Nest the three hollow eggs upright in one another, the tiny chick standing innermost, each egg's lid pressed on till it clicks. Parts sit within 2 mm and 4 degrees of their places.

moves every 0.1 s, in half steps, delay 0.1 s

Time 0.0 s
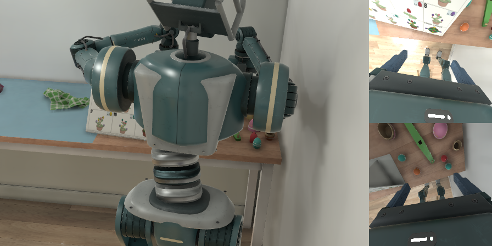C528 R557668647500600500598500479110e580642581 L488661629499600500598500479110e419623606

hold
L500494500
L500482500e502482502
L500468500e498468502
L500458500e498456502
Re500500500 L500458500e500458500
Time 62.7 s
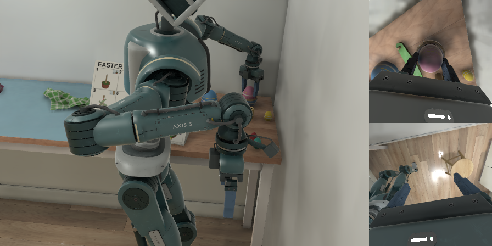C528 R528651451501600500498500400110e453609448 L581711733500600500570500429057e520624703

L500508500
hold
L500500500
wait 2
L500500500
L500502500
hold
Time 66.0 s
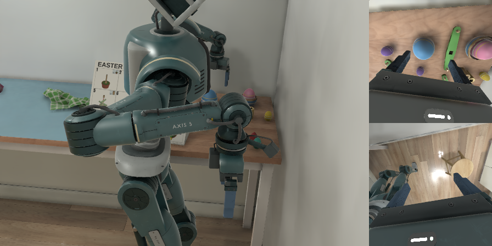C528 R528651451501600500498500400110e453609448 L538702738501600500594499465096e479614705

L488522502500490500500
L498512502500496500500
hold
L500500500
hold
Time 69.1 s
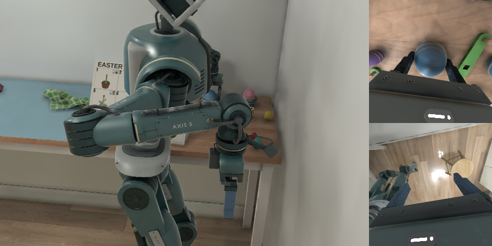C528 R528651451501600500498500400110e453609448 L534722738500600500596500473077e489616707

hold
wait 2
L498500500
L498496500
L498494500
L500494500
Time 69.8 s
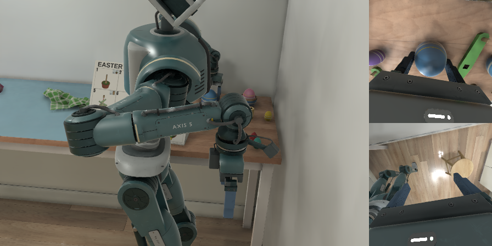C528 R528651451501600500498500400110e453609448 L534721738500600500596500473075e488616707

L500496500
hold
hold
L500500500500500500494
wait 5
L500488500
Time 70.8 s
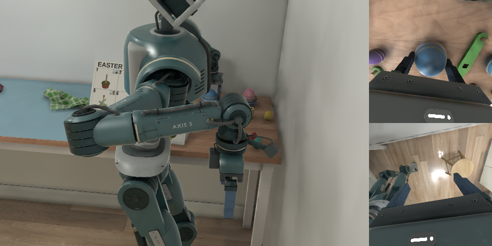C528 R528651451501600500498500400110e453609448 L534720738500600500596500473074e488615707

L500472500e474498498
L500448502e460496496
L502430500
L510420499
L523422497
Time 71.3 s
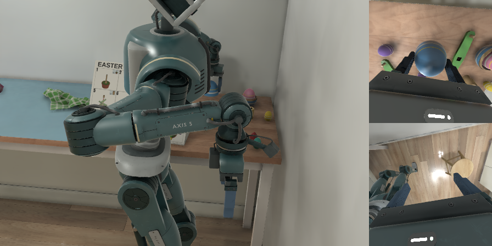C528 R528651451501600500498500400110e453609448 L535708738500600500596500473074e480614706

L545438494
L568462491
L590482488
L603496486
L607500485
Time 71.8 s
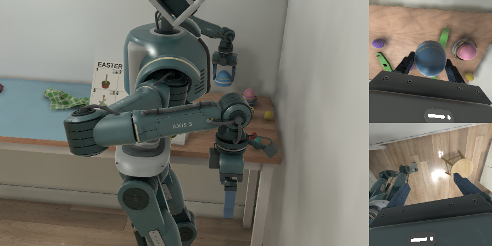C528 R528651451501600500498500400110e453609448 L552696736500600500596500473074e486614707

L607500487
L595500487
L580502489
L556502492
L535502495
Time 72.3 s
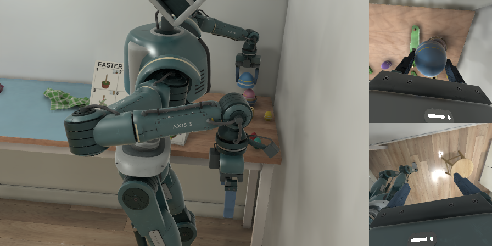C528 R528651451501600500498500400110e453609448 L577696733500600500596500473074e510619706

L516500500
hold
L500500500
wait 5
L498500502
hold
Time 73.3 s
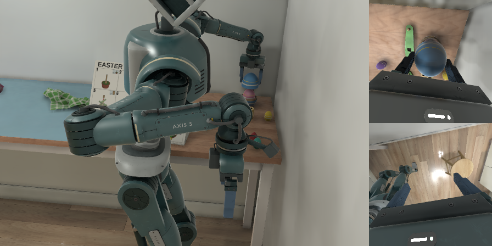C528 R528651451501600500498500400110e453609448 L580696733500600500596500473074e515620705

hold
hold
L500506500
L500516500
L500528500
L500536500
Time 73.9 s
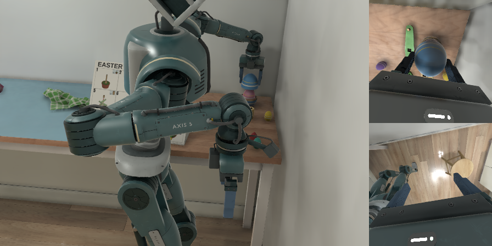C528 R528651451501600500498500400110e453609448 L580698733500600500596500474074e515620704

L500542498498500500500e515504494
L500540498
L502528500
L500520500
hold
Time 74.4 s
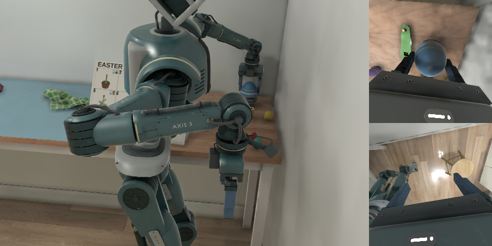C528 R528651451501600500498500400110e453609448 L580708733500600499596500474074e519622703

L500502500
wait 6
L502500498
hold
hold
hold
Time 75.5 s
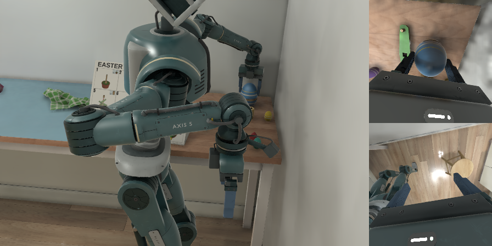C528 R528651451501600500498500400110e453609448 L580709733500600499596500474074e519623703

hold
L500500498
hold
L502500500
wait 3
L498502500
hold
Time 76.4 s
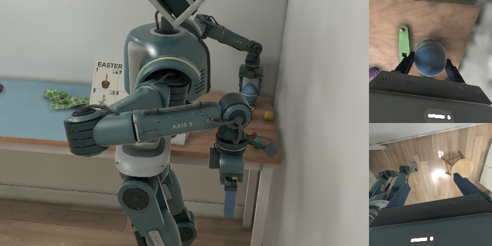C528 R528651451501600500498500400110e453609448 L581709733500600499596500474074e520623703

hold
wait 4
L502504500
L502508500
L500512500
L500514500
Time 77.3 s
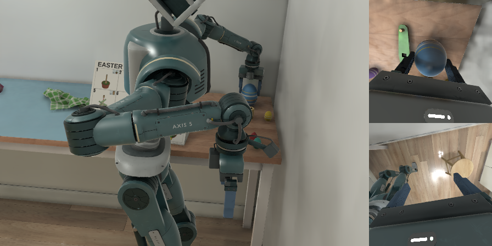C528 R528651451501600500498500400110e453609448 L581710733500600499596500474074e520623703

L500514500
L500516500
L500518500
L500520500
L500522500
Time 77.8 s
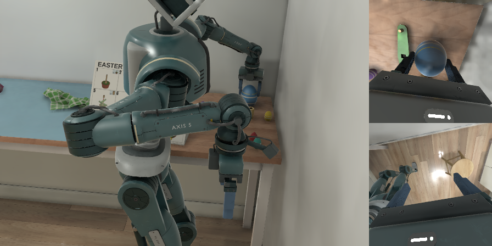C528 R528651451501600500498500400110e453609448 L581712733500600500597500474074e521624702

L500524500500500500500
hold
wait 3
L500514500
L500504500
L500502500
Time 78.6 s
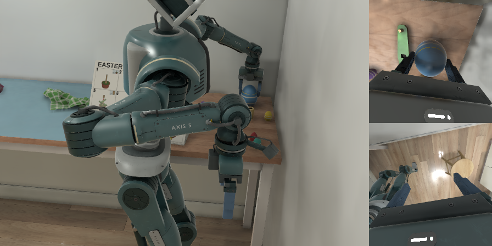C528 R528651451501600500498500400110e453609448 L581712733500600500597500474074e521624702

hold
hold
L500502500500500500515
hold
L500500500
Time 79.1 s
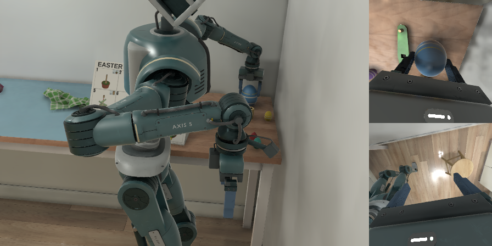C528 R528651451501600500498500400110e453609448 L581712733500600500597500474079e521624702

hold
hold
hold
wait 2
L498490500
L498476500
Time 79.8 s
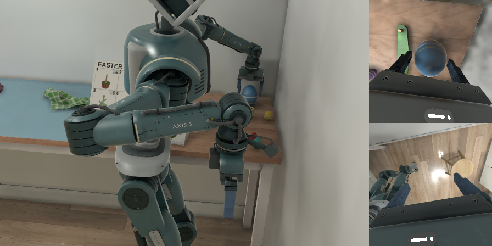C528 R528651451501600500498500400110e453609448 L581712733500600500597500474089e520624702

L500454500
L502436500
L500420500
L500410500
L500416500
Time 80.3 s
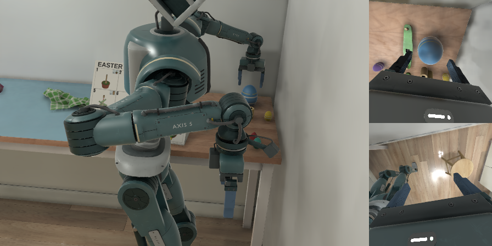C528 R528651451501600500498500400110e453609448 L581695733500600500597500474089e514618705

L500430500
L500450502
L500468500
L500486500
hold
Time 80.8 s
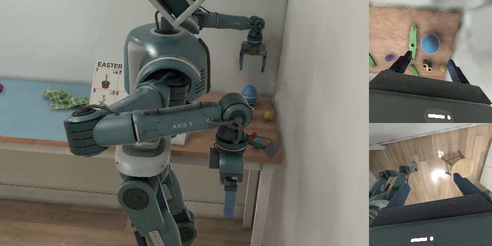C528 R528651451501600500498500400110e453609448 L581681733500600500597500474089e511616705

L500500500
hold
hold
hold
hold
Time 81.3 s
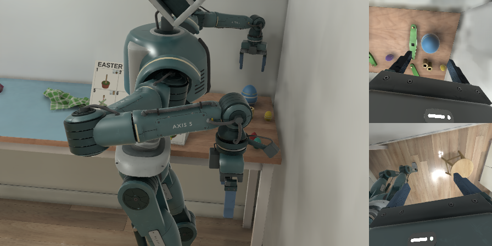C528 R528651451501600500498500400110e453609448 L581680733500600500597500474089e511616705

hold
hold
hold
hold
hold
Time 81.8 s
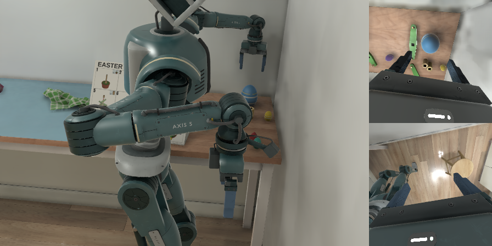C528 R528651451501600500498500400110e453609448 L581680733500600500597500474089e511616705

done
